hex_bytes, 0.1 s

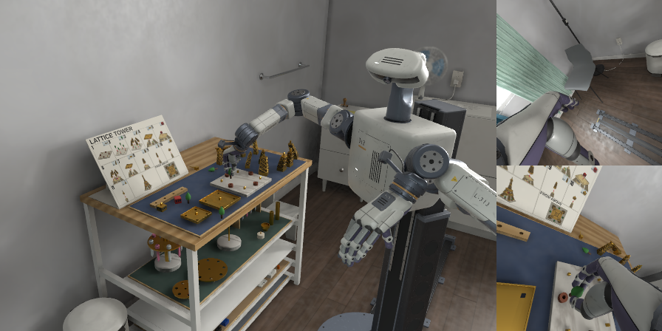R -68 711 1580, 0 100 0, -52 0 86, 13, tips 15 33 124, 24 61 125, 5 61 125, -10 42 56, -22 42 51. L 259 507 729, 0 100 0, 93 0 36, 96, tips 15 12 123, 21 -106 124, 4 -106 125, -13 -107 122, -28 -104 102. Base. Camera 806, 0 40 92, 100 -1 0

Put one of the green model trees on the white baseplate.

8027F98467F880E801FFF800800800800800800800800800800800800800800800800800800800800800000800800800800800800800800800800800800800800800800800800
